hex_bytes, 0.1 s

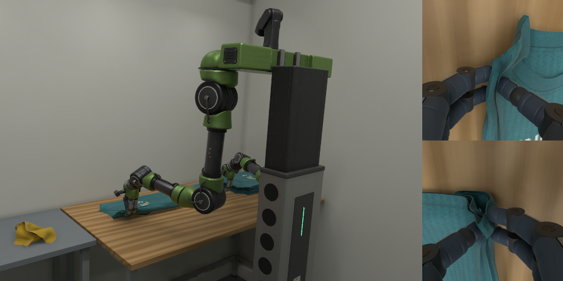R 101 602 1971, -19 97 17, 71 25 -66, 0, tips 0 -11 144, 12 3 146, -12 4 146. L -351 603 1557, -15 97 20, -59 -26 77, 1, tips 0 11 145, 12 -7 147, -12 -7 146. Base. Camera 1449, 1 16 99, 100 -5 0

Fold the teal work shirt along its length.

7F5833820800800800FFF8008008008008008008008008008007CB815800800800FFF800800800800800800800800800800800800
